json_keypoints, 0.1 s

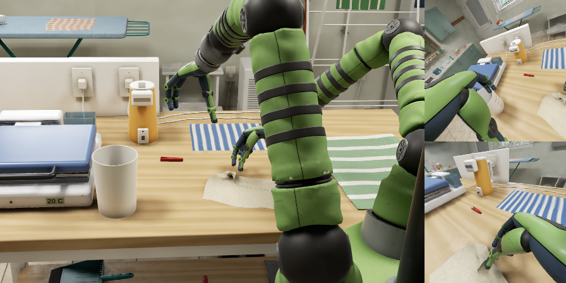R 663 -376 46, 13 57 -81, 91 -39 -14, 14, tips 16 20 147, 15 64 144, 6 33 82. L 627 -115 315, 0 0 -100, -100 0 0, 118, tips 15 27 141, 23 -110 144, 6 -110 144. Camera -303 963 923, 56 -70 -44, -77 -64 3
{"right": {"points": [647.8, -444.7, 143.4, 647.5, -369.5, 48.3, 678.3, -382.8, 43.7], "thumb": [15.8, 19.7, 146.6], "index": [15.5, 63.8, 143.9], "middle": [5.8, 33.2, 82.5]}, "left": {"points": [626.8, -115.5, 435.1, 557.6, -115.2, 315.2, 695.7, -115.3, 315.0], "thumb": [15.1, 27.5, 140.9], "index": [23.2, -110.2, 143.8], "middle": [6.1, -110.3, 143.7]}}

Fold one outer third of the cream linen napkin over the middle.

{"right": {"points": [650.4, -439.6, 128.9, 649.7, -364.2, 34.0, 681.4, -378.0, 29.2], "thumb": [15.2, 17.6, 146.2], "index": [15.4, 63.9, 143.9], "middle": [6.1, 33.0, 81.8]}, "left": {"points": [626.6, -115.6, 435.1, 557.5, -115.5, 315.2, 695.6, -115.5, 315.1]}}
